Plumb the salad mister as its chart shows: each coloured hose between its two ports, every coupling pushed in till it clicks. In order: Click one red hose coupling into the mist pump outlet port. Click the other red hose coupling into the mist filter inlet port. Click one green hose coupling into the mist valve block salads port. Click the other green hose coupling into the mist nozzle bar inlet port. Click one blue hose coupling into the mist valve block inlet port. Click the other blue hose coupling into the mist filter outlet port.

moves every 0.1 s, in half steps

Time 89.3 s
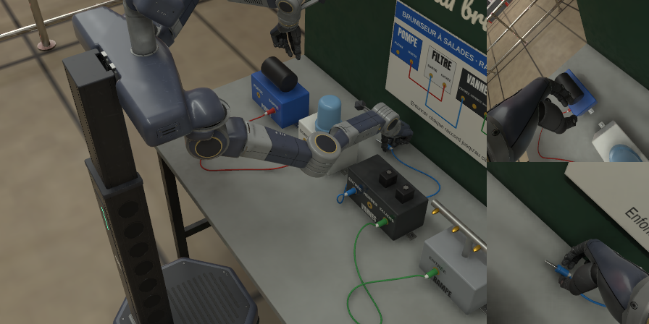C544 R595844626492599508572500570020t515529624i524563626m506565625r490540566l479539559e529777546 L522777661520596480534474410025t515473624i523434625m506434625r490460566l479461559e455726687

R495500497i500494500m500496501
Rt500504500i500494499m500496500
R495502497i500494499m500495500
Rt500499500i500499500m500495500
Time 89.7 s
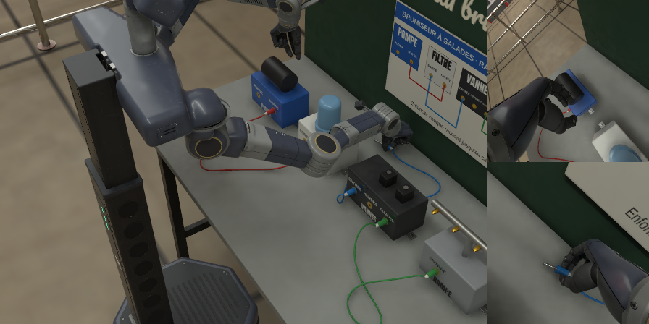C544 R595844626492599508572500570012t515531625i524558626m506559625r490540566l479539559e529777546 L522777661520596480534474410025t515473624i523434625m506434625r490460566l479461559e455726687

hold
Rt501504499i499498499m501500500
Rt501512497i499495498m500498499r500500499l500500499
Rt502518495i498492498m500496498r500500497l500500497
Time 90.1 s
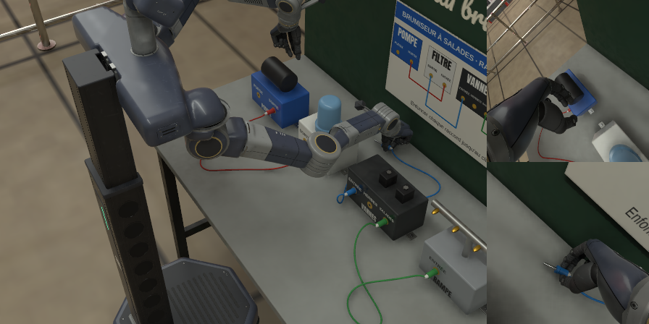C544 R595844626492599508572500570011t515532624i524558625m506558625r490540565l479539559e529777546 L522777661520596480534474410025t515473624i523434625m506434625r490460566l479461559e455726687

Rt502519494i498491497m499494497l501500497
Rt502517495r500500497
R495498497i499490496m500493497r500500497l501501498
R495482497l501500498
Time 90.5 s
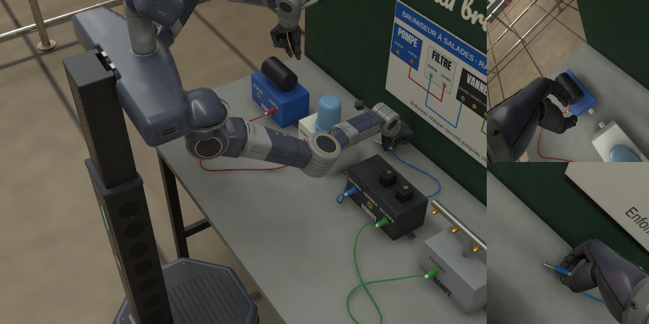C544 R595844626492599508572501570009t515534624i524557625m506558624r490540561l479540556e529777546 L522777661520596480534474410025t515473624i523434625m506434625r490460566l479461559e455726687

R498460499t502513496i498491497m500495498r500500497l500500498
R498432499500506500500t502511497i498494498m499496499l500500498e518462488
R498412499499512502500m499496498r500501497l500500498
R495406497497516503500t502512496i499493497m500495498l500501498
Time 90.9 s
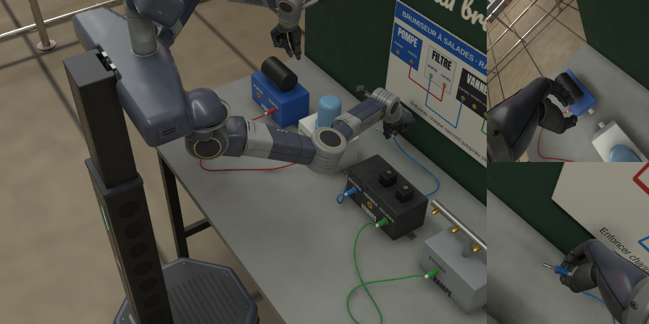C544 R595829626491599507576502565009t514533624i524558626m506558625r490541558l479540553e532770542 L522777661520596480534474410025t515473624i523434625m506434625r490460566l479461559e455726687

R497406497497518503500t502514495i498492497r500501498
R497408497497520505500t502513496r500501498l500501499
R499408494497522505500t502511497i499493498l500501499e510442506
R497410488497524505500i499493498r500501499e506440501
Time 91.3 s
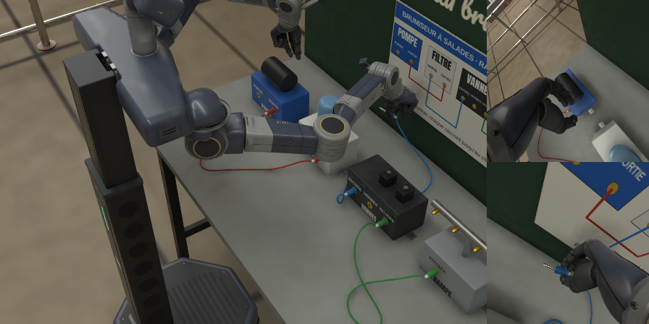C544 R595809625490599507585505552009t514533624i524557625m507558625r490542556l478541551e535758540 L522777661520596480534474410025t515473624i523434625m506434625r490460566l479461559e455726687

R495412481497524505500t502513496r499502499l500501499
R489426462497524505500
R478444443497524507500t502512497m499496498
R460468435497526507500m499495498
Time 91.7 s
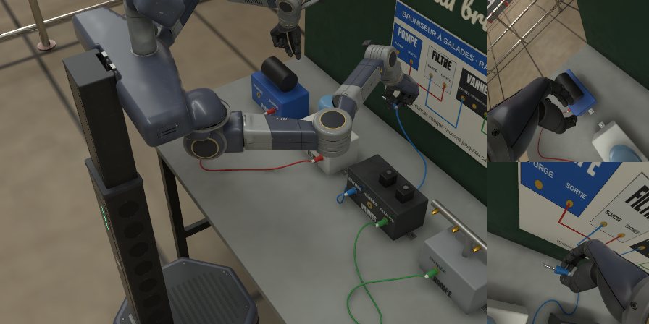C544 R592794615487599507593510534009t514533624i524557626m506558625r489543556l478542551e535749534 L522777661520596480534474410025t515473624i523434625m506434625r490460566l479461559e455726687

R442488438497526507500t503514495i498492497e492478438
R429500443497526507500t503516495i498491497m500494497
R422500449498526509500t503517494
R419500453498526509500m500493497
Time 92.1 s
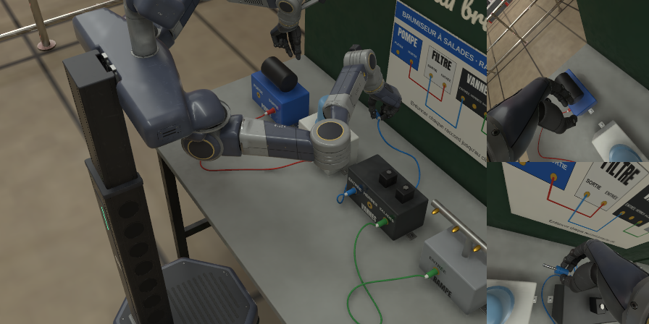C544 R576794603484598509598515515009t514534624i524557626m506558625r489543556l478542551e533745520 L522777661520596480534474410025t515473624i523434625m506434625r490460566l479461559e455727687

R418500456497526507500i498490496e489490462
R418500456499526506500e487488462
R418502456500526508500e485488464
R418502456500524508500
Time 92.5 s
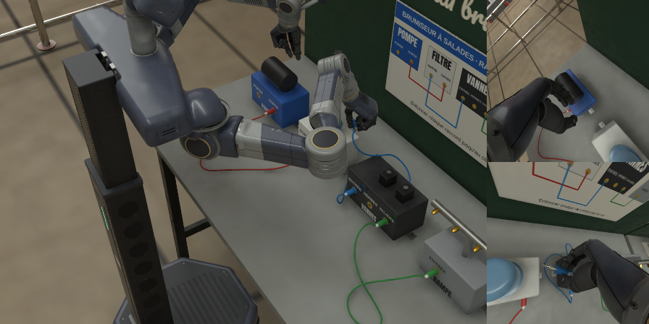C544 R559794593482598513598519494009t514534624i524557625m506558625r489543556l478542551e530742511 L522777661520596480534474410025t515473624i523434625m506434625r490460566l479461559e455726687

R418500456500524508500
R418504458500524508500e487500470
R418510460500522508500e486498477
R421528469502522508500e491512481
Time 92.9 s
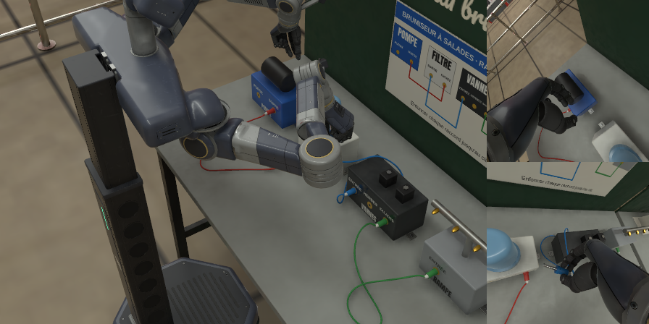C544 R542796583480597517595523477009t514534624i524557625m506558625r489543556l478542551e526742503 L522778661520596480534474410025t515473624i523434625m506434625r490460566l479461559e455726687

R426546481502522508500e500522498
R437562492501520506500
R448568498499516506500t503511497i499493498m500496498
R464554502499512504500
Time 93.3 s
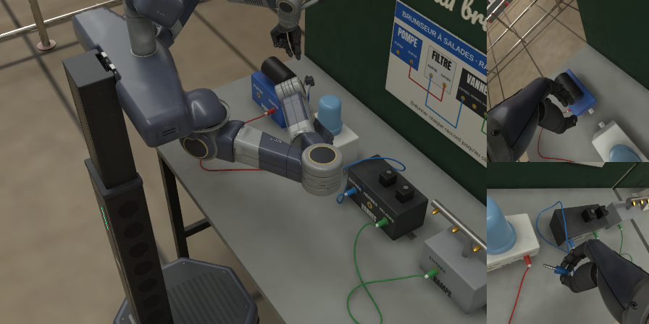C544 R529809582479596520589528464009t515533624i524557626m506558625r489543556l478542551e527749504 L522777661520596480534474410025t515473624i523434625m506434625r490460566l479461559e455726687

R476536504500508502500
R486518503i498493497
R492506502
hold
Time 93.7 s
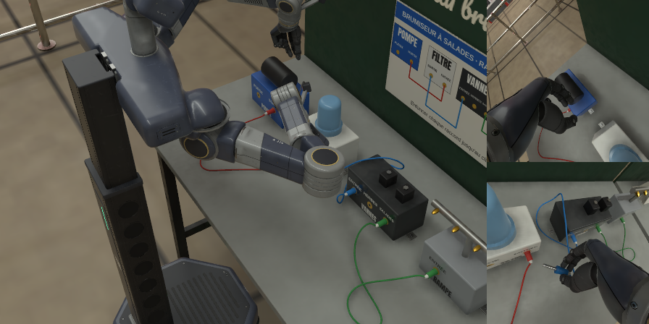C544 R527813582479595521588528462009t515533624i524557625m507558625r489543556l478542551e527752505 L522777661520596480534474410025t515473624i523434625m506434625r490460566l479461559e455726687

hold
hold
hold
R500498500500502500500
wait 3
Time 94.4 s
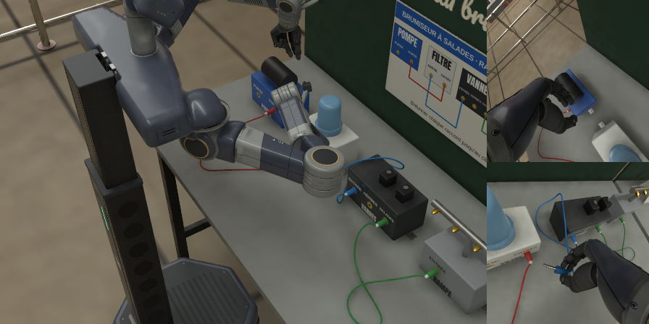C544 R527813582479595521588528461009t515533624i524557625m507558625r489543556l478542551e528752506 L522777661520596480534474410025t515473624i523434625m506434625r490460566l479461559e455726687

B497502500
B488506500
B475513500
B462519500
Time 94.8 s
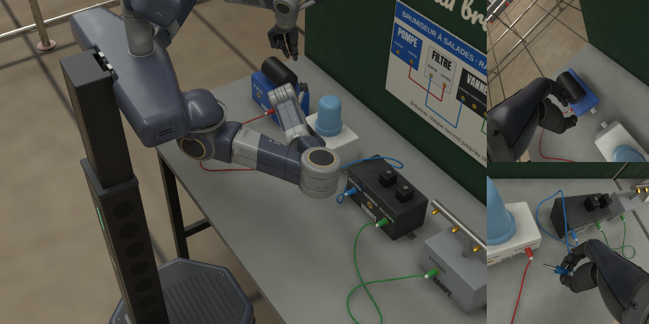C544 R523814582478595521588529461009t515533624i524557625m507558625r489543556l478542551e521752505 L518778661519596480534474410025t515473624i523434625m506434625r490460566l479461559e449726687

B453523500
B449525500
B449526500
B452524500
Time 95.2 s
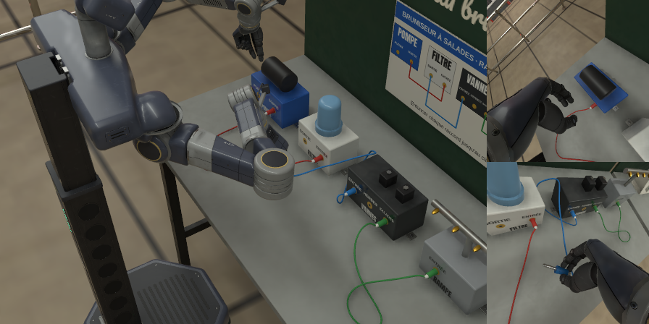C544 R496812581479595521588528461009t515533624i524557625m507558625r489543556l478542551e497752505 L491777660520596480534474410025t515473624i523434625m506434625r490460566l479461559e425726686

B460520500
B470515500
B482509500
hold
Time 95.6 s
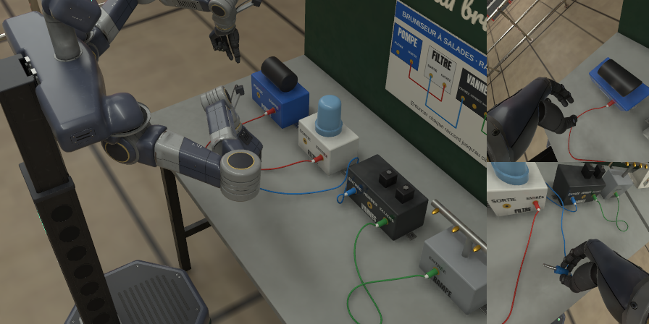C544 R482812581479595521588528461009t515533624i524557625m507558625r489543556l478542551e482752504 L476777660520596479534474410025t515473624i523434625m506434625r490460566l479461559e410726685

hold
hold
hold
hold
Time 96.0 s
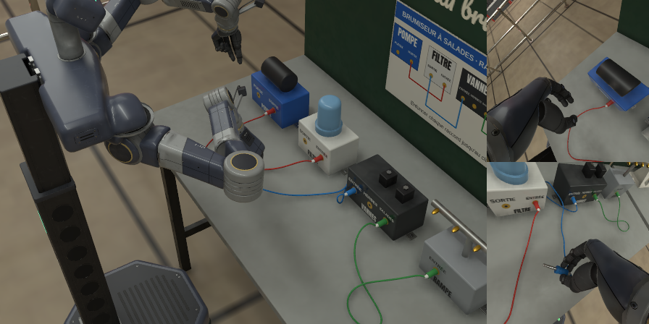C544 R483813581479595521588528461009t515533624i524557625m507558625r489543556l478542551e482752504 L477778660519596480534474410025t515473624i523434625m506434625r490460566l479461559e410726685

hold
hold
hold
hold
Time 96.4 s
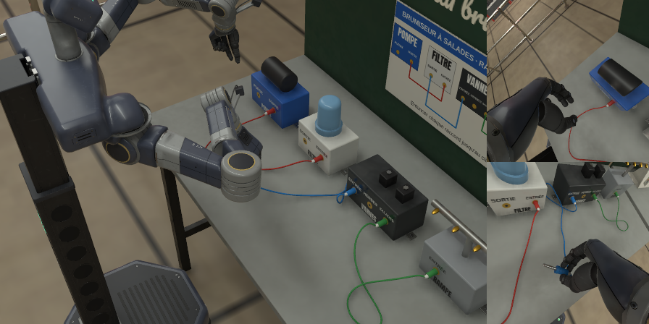C544 R482813581479595521588528461009t515533624i524557625m507558625r489543556l478542551e482752504 L476777660520596480534474410025t515473624i523434625m506434625r490460566l479461559e410726685

hold
hold
hold
R507502513500506500500
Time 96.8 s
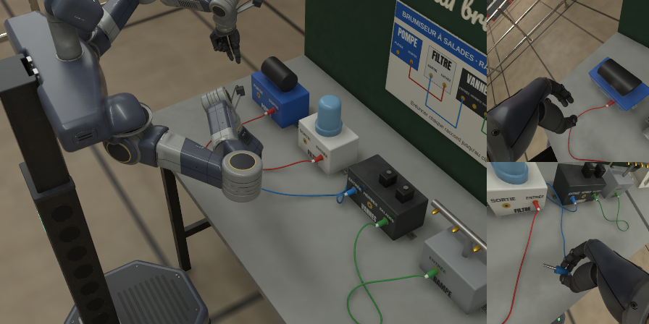C544 R482813581479595521588528461009t515533624i524557625m507558625r489543556l478542551e482752504 L476777660520596480534474410025t515473624i523434625m506434625r490460566l479461559e410726685

R520506530503516503500
R532514550503528505500
R541518562504540507500e524524568
R545522567506546509500t503513496m499495498e521522571
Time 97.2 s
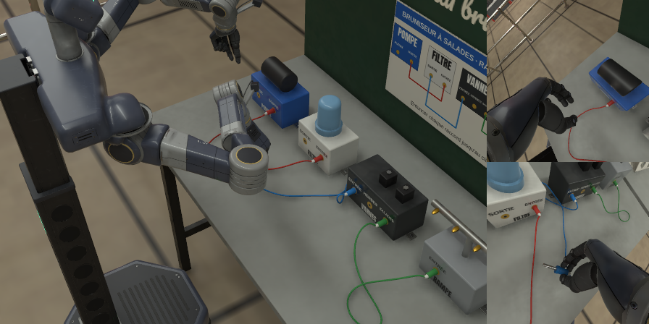C544 R487815589480594526580532448009t515533624i524557625m507558625r489543556l478542551e486756515 L476777660520596480534474410025t515473624i523434625m506434625r490460566l479461559e410726685

R545526567508548508500t504514495i498492497
R542530564510546506500t504516495i498491497m499494497
R538532557509542504500t503517494
R526532539507530503500i498490496
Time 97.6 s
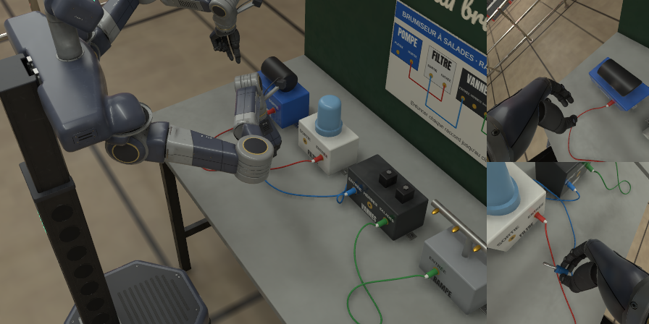C544 R499822606486591539552541425009t516534624i524558626m506557624r489543556l478542551e488763530 L476777660520596480534474410025t515473624i523434625m506434625r490460566l479461559e410726685

R513526522504518501500t502516495
R504514507t502513496i498491497m500496498
Rt502511497i499492498m500497499
hold
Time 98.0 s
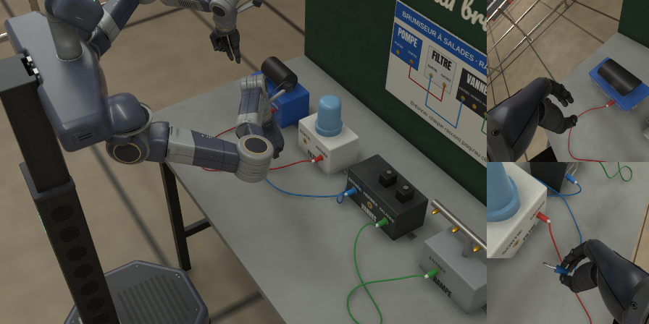C544 R501826609489590542545542421009t515534624i524558626m506557624r489543556l478542551e488766533 L476777660520596480534474410025t515473624i523434625m506434625r490460566l479461559e409726685

Ri499492497
hold
hold
R507506504498504500500e501498512
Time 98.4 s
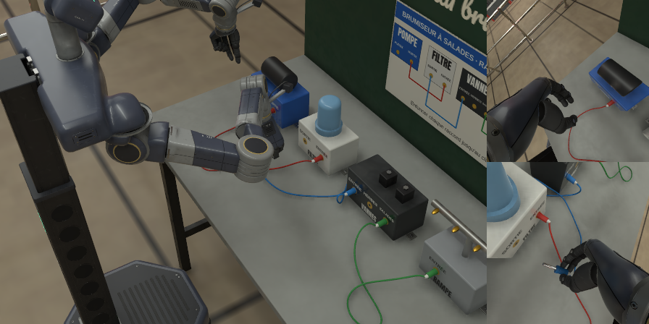C544 R501826609489590542545542422009t515533624i524558625m506558625r489543556l478542551e488766532 L476777660520596480534474410025t515473624i523434625m506434625r490460566l479461559e409726685

R519516510497508503500e502498524
R533526517496514509500e500506543
R547530524493520512500e497508556
R550524527494516510500t502512496e496504561
